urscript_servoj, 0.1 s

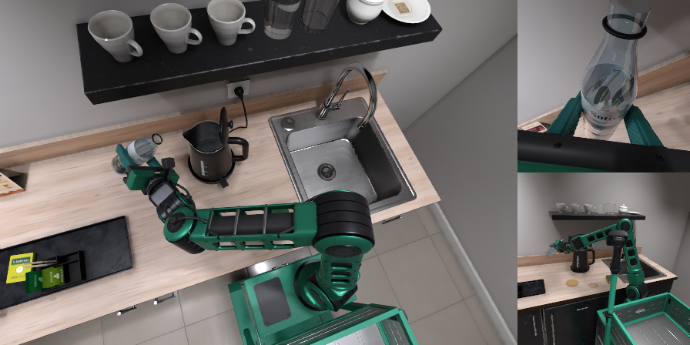R joints -21 17 46 109 46 -11 60, 806 425 226, 87 35 -34, 3 -73 -68, 60. Camera 376 246 970, 32 -20 -92, -31 -95 10
servoj([-0.3699, 0.2965, 0.7963, 1.9043, 0.8005, -0.1931, 1.0438])
rq_move(136)

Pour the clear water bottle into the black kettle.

servoj([-0.2995, 0.2731, 0.7996, 1.8996, 0.7608, -0.1485, 1.2393])
rq_move(147)
